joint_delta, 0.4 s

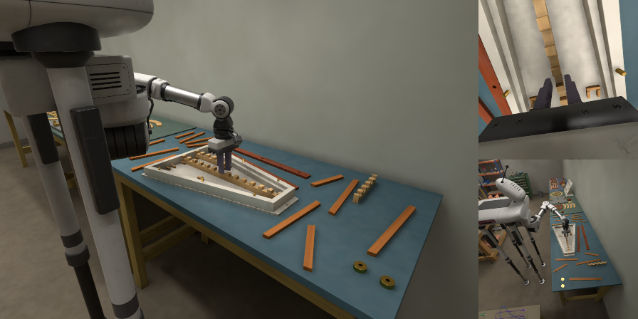R joints -70 104 96 131 84 76 30, 603 34 53, 1 0 -100, -100 -1 -1, 25. Torso joints 595. Base. Camera -29 -609 468, 68 62 -39, 67 -74 -1

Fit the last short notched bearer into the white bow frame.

R631541459421427526330506 B500500500
